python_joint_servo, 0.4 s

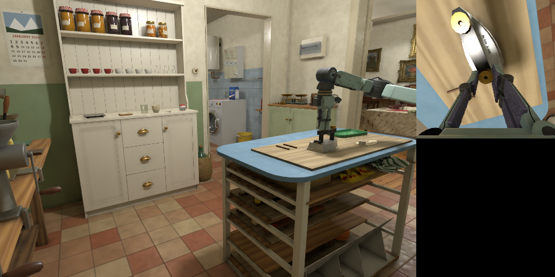R joints 39 101 -78 93 -79 101 -161, 749 74 919, 1 0 -100, -60 80 0, 25. Torso joints 596. Base. Camera 672 1367 1129, 48 -85 -22, -87 -48 -3
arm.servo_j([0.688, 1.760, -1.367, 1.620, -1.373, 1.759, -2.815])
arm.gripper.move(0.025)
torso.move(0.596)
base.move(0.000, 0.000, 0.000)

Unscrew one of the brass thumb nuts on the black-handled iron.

arm.servo_j([0.690, 1.764, -1.370, 1.625, -1.370, 1.753, -2.743])
arm.gripper.move(0.037)
